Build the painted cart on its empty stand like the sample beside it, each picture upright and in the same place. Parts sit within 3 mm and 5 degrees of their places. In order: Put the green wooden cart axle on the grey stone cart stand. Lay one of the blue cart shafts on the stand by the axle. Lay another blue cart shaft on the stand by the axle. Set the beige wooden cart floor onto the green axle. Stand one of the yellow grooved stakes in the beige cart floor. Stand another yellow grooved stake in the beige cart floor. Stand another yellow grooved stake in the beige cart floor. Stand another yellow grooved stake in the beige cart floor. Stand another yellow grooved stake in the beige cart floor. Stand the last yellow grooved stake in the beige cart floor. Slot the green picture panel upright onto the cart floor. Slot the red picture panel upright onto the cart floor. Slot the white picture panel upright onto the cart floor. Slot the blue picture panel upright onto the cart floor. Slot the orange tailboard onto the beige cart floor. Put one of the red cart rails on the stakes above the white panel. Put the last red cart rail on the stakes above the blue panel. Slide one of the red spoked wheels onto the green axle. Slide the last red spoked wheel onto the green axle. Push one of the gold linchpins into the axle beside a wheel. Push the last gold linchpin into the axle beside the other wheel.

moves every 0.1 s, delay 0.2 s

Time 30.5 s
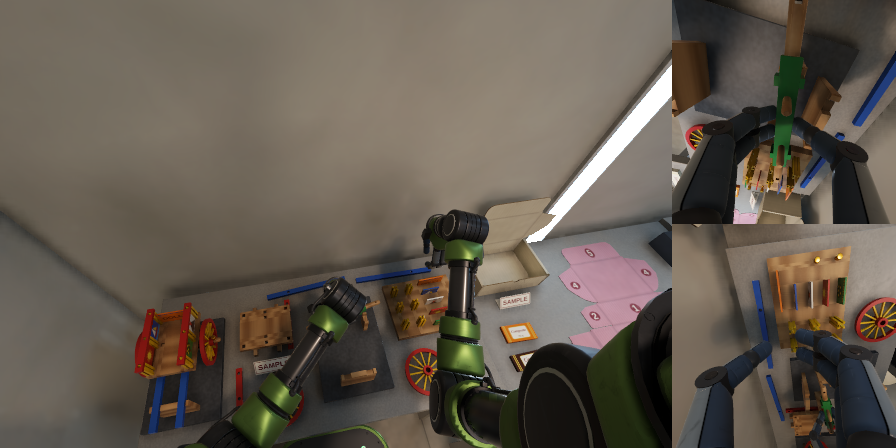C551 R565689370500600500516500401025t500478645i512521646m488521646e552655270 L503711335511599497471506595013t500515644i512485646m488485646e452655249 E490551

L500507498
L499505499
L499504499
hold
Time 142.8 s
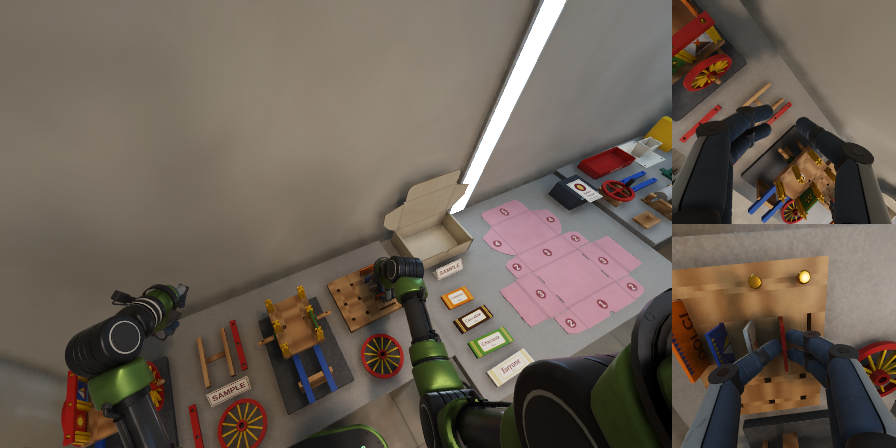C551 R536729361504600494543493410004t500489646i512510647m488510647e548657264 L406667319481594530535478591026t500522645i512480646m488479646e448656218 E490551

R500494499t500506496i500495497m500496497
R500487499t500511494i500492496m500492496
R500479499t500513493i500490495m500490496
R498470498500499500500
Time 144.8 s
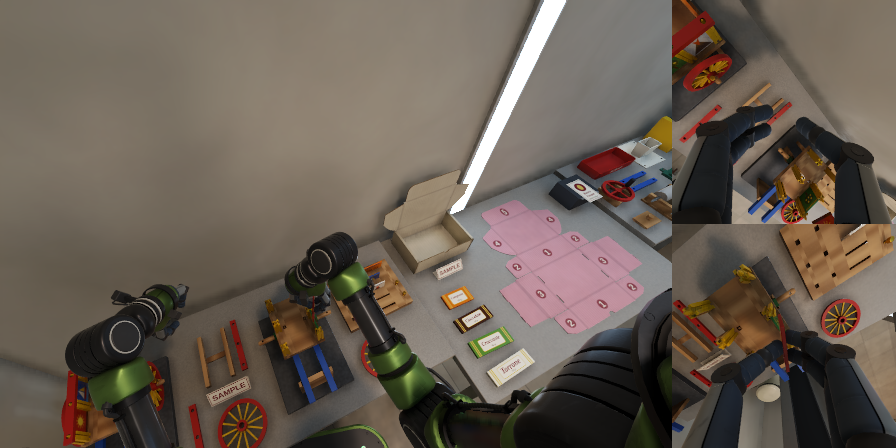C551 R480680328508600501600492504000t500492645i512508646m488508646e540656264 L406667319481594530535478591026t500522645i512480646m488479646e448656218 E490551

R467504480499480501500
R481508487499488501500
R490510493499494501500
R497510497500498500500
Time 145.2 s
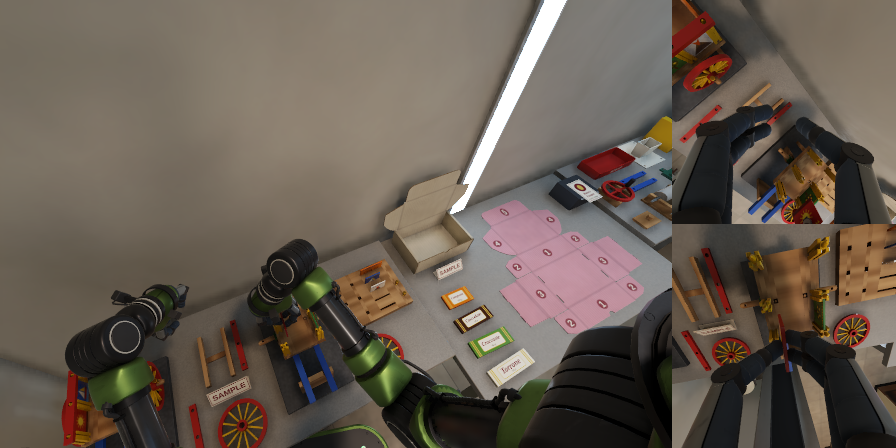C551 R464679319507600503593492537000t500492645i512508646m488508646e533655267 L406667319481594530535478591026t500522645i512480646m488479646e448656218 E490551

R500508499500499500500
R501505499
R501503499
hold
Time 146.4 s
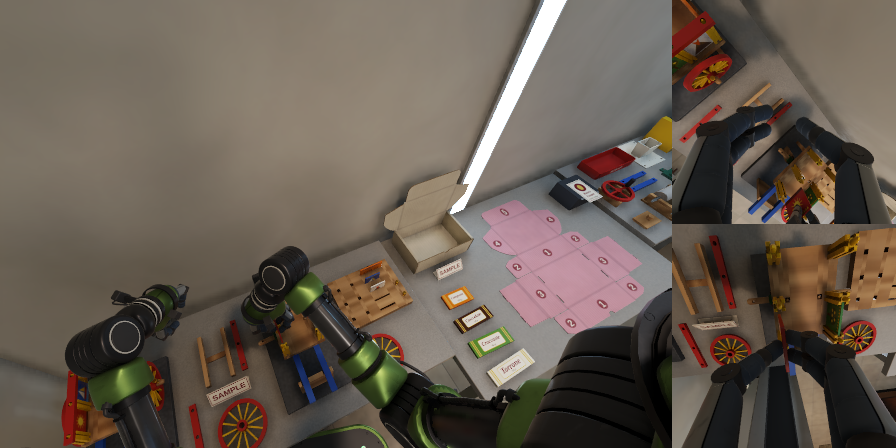C551 R461684317507600503590493542000t500492645i512508646m488508646e532655267 L406667319481594530535478591026t500522645i512480646m488479646e448656218 E490551

R500501500501501499500
R500503500501502498500
R499505500501502498500
R500506500
R500507500
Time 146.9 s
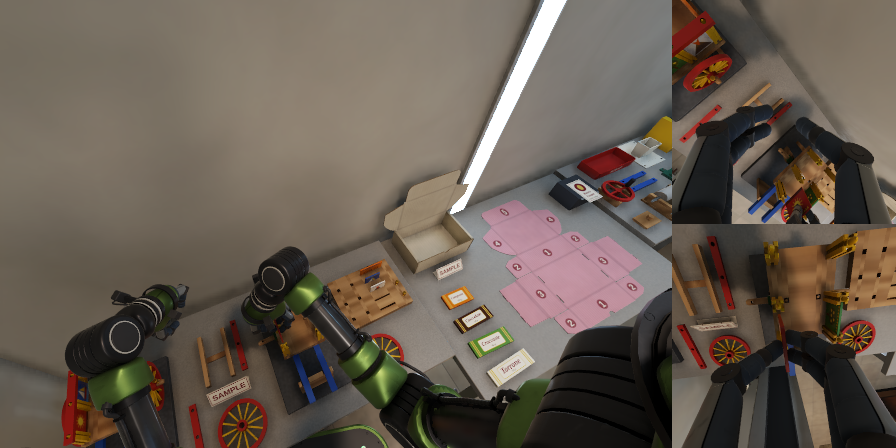C551 R461684317508600503591491541000t500492645i512508646m488508646e532655267 L406667319481594530535478591026t500522645i512480646m488479646e448656218 E490551

R501508499500501500500m500490495
R501507499
R501505499
hold
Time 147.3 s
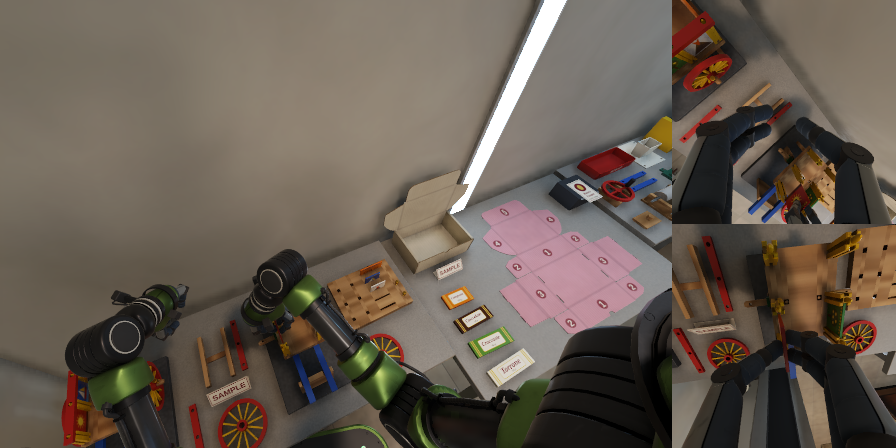C551 R461687318509600504591490540000t500492645i512508646m488508646e532655267 L406667319481594530535478591026t500522645i512480646m488479646e448656218 E490551

hold
hold
R501503499
R501506499
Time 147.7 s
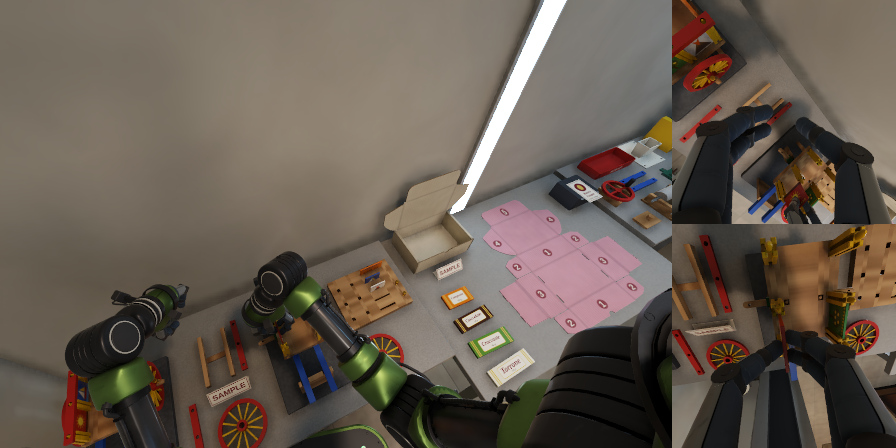C551 R461688318509600503591490540000t500492645i512508646m488508646e532655266 L406667319481594530535478591026t500522645i512480646m488479646e448656218 E490551

R501512499
R501517499
R501520499
R501521499
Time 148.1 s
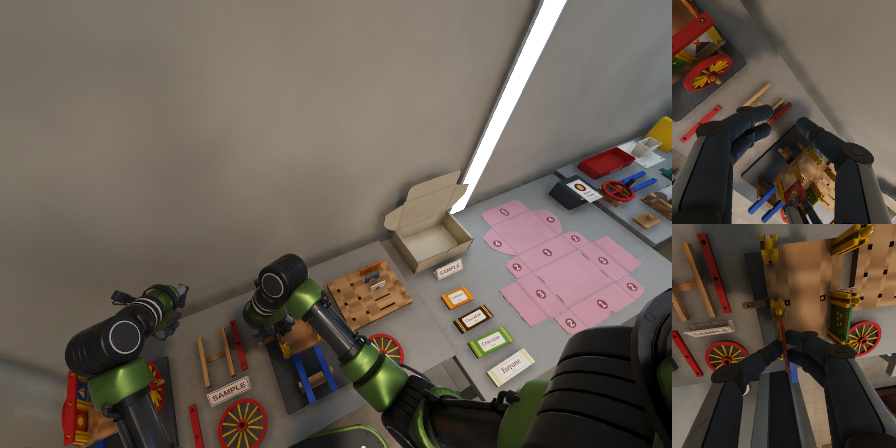C551 R460691318509600503591490540000t500492645i512508646m488508646e533655266 L406667319481594530535478591026t500522645i512480646m488479646e448656218 E490551

R501519499
R501517499
R501512499
R501507499
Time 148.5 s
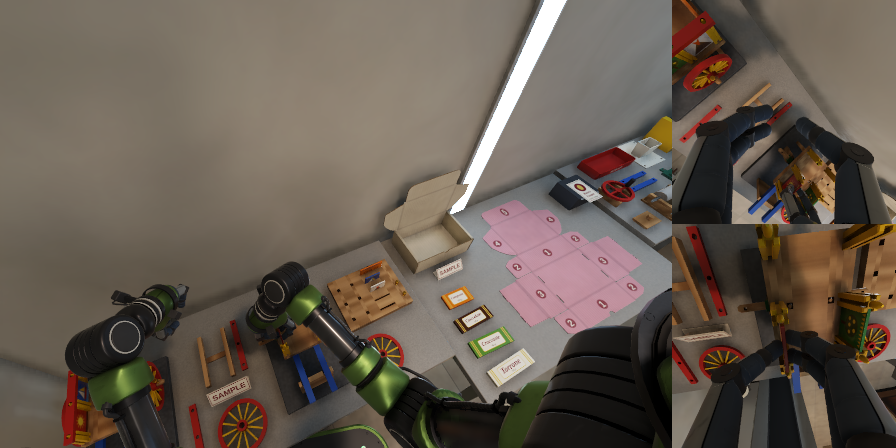C551 R461698318509600503591490540000t500492645i512508646m488508646e534655265 L406667319481594530535478591026t500522645i512480646m488479646e448656218 E490551

hold
hold
hold
Rt500505498i500495498m500495498
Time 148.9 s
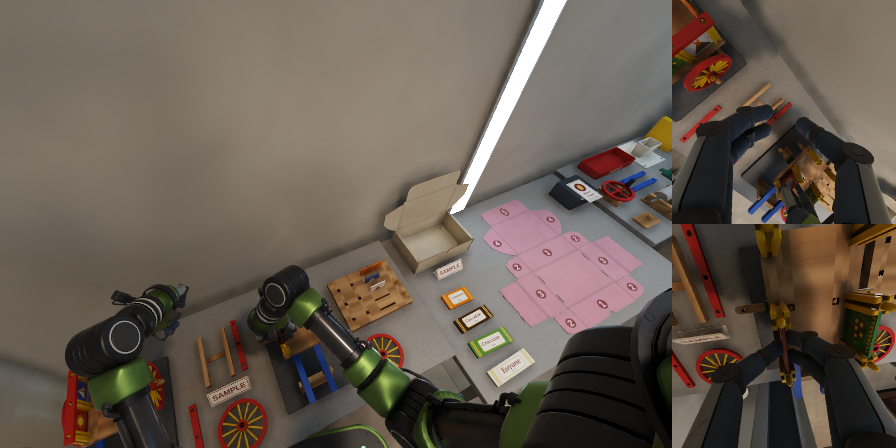C551 R461701318509600503591490540000t500492645i512508646m488508646e534655265 L406667319481594530535478591026t500522645i512480646m488479646e448656218 E490551

Rt500501500i500499500m500499500
Rt500499500i500501500m500501500
Rt500498500i500503500m500503500
Rt500496500i500504500m500504500
Ri500504500m500504500
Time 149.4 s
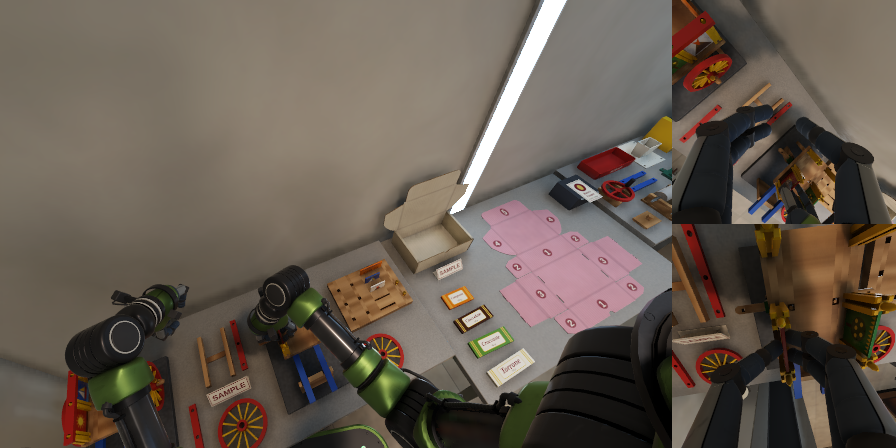C551 R461701318509600503591490540001t500491645i512509647m488509646e534655265 L406667319481594530535478591026t500522645i512480646m488479646e448656218 E490551

Rt500496500m500502500
Ri500502500m500501500
Rt500498500
Rm500501500
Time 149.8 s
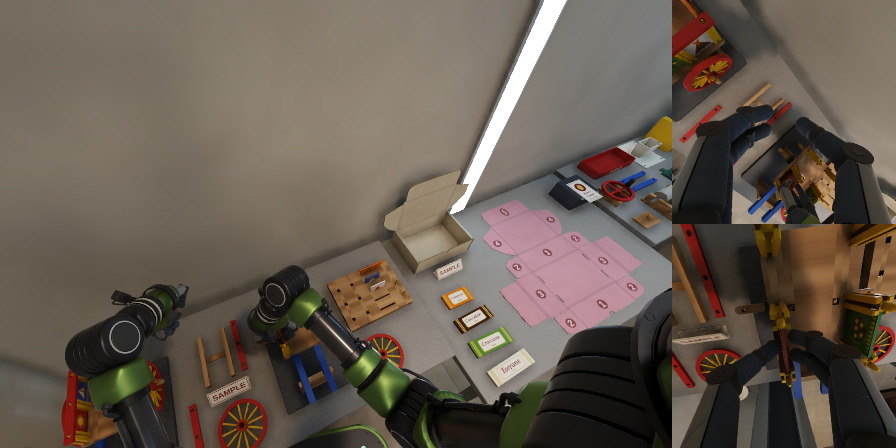C551 R461701318509600503591490540009t500487645i512513647m488513646e535655265 L406667319481594530535478591026t500522645i512480646m488479646e448656218 E490551

R500497499t500499500
R500493499
R501484500500501500500
R504476502500503500500
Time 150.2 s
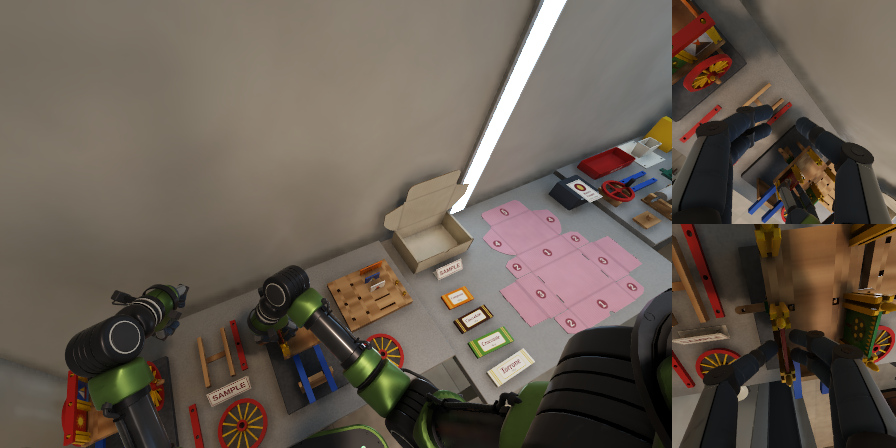C551 R461701318509600503591490540012t500485645i512514647m488514646e534655265 L406667319481594530535478591026t500522645i512480646m488479646e448656218 E490551

R514471509500509500500
R529473520500518500500
R545479531500528501500
R557486540500535501500
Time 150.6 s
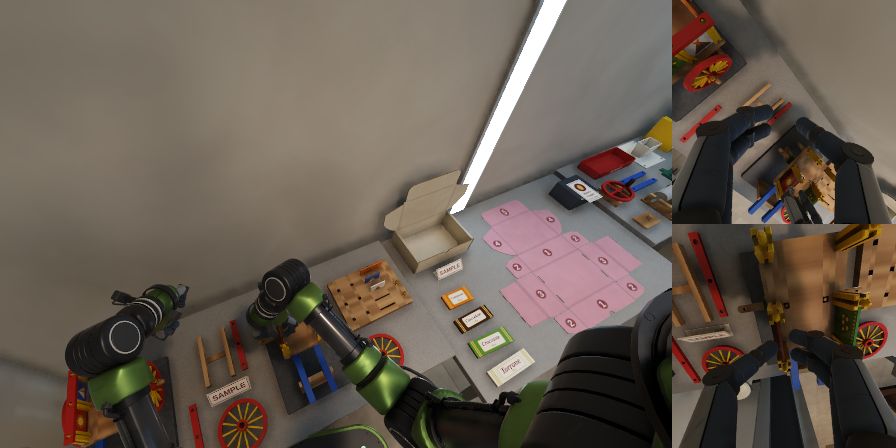C551 R463692320509600503594490534012t500485645i512514647m488514646e535655265 L406667319481594530535478591026t500522645i512480646m488479646e448656218 E490551

R563495544501538501500
R565507545501538500500
R563519543501538500500
R562528542501537500500
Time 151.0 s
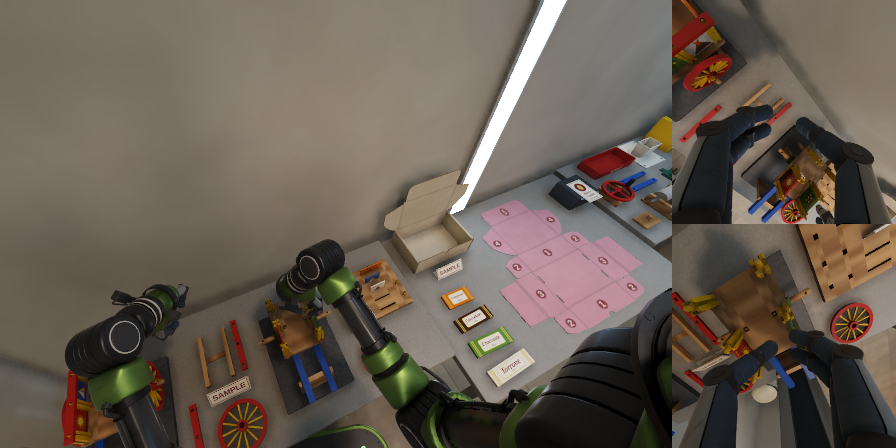C551 R480688332508600499600492499013t500485645i512514647m488514646e540656264 L406667319481594530535478591026t500522645i512480646m488479646e448656218 E490551

R561534542501537500500
R560536542501536500500
R559537541502536500500
R557535540502534500500
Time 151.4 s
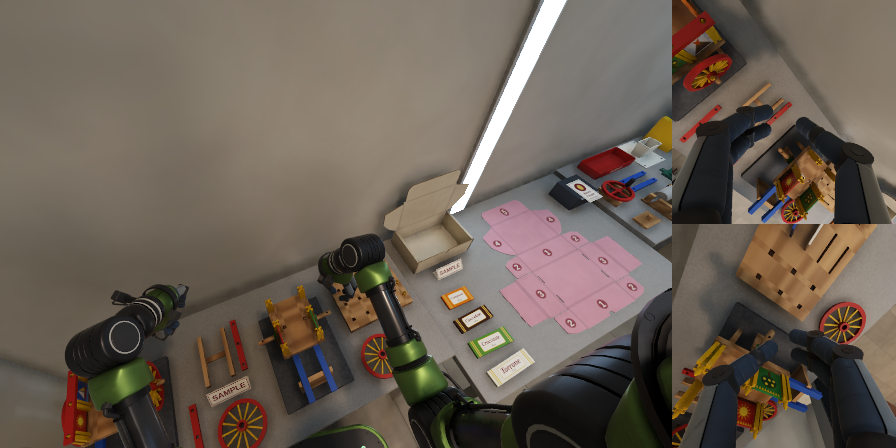C551 R501696347506600496589493454013t500485645i512514647m488514646e544657263 L406667319481594530535478591026t500522645i512480646m488479646e448656218 E490551

R552532536502531500500
R545527531502527500500
R534521524502521499500
R524515516501514499500
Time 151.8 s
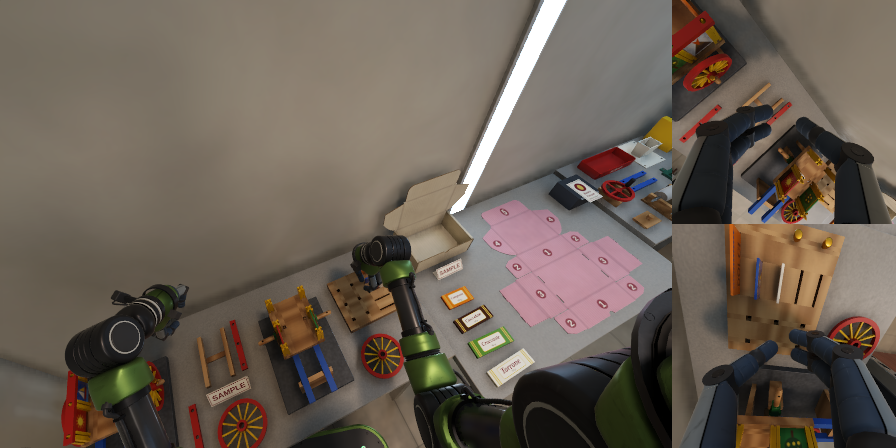C551 R521709361503600494562494422013t500485645i512514647m488514646e546656266 L406667319481594530535478591026t500522645i512480646m488479646e448656218 E490551

R514508509501508499500
hold
R502501500
R500500499
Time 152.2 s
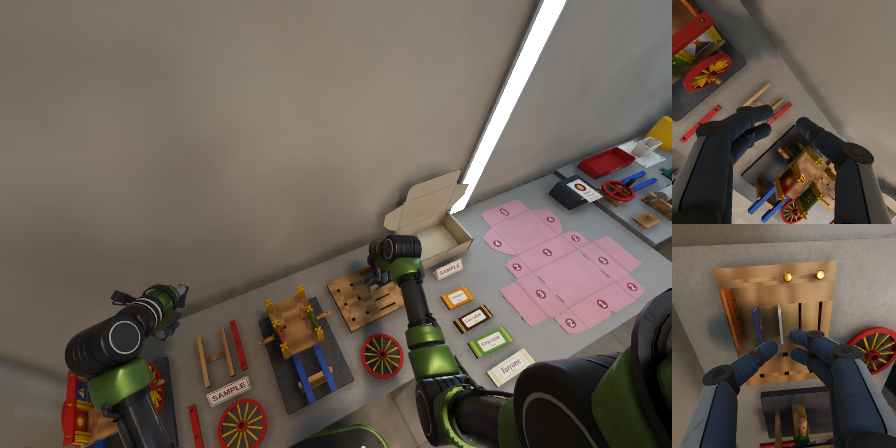C551 R532715368502600495545494411013t500485645i512514647m488514646e547656269 L406667319481594530535478591026t500522645i512480646m488479646e448656218 E490551

hold
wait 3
R499499499
hold
hold
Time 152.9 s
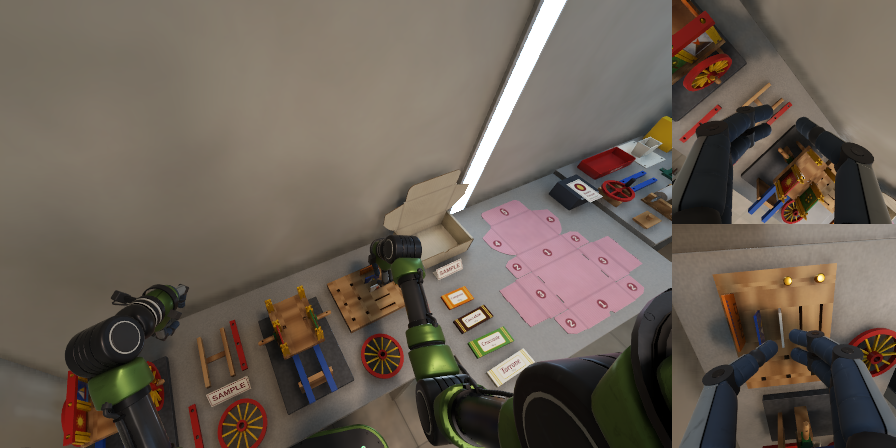C551 R532715369503600495544494410013t500485645i512514647m488514646e547656269 L406667319481594530535478591026t500522645i512480646m488479646e448656218 E490551

hold
R500504500500501500500
R500510500
R500519499
R501525499
